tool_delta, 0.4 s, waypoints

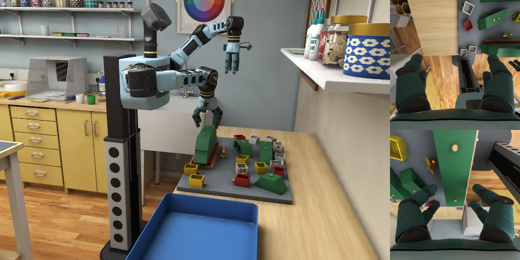R 65 370 1298, 6 95 29, -98 0 20, 62, tips 19 -39 131, 19 39 131, -19 39 131, -19 -39 131. L 191 171 1586, 0 100 0, -24 0 -97, 112, tips 19 66 131, 19 -66 131, -19 -66 131, -19 66 131. Base. Camera 1417, 1 30 95, 100 -2 0

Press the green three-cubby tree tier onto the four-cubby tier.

R480500439500500500501t500500500i500501500m500501500r500500500 L500499500500500500500 B500500500
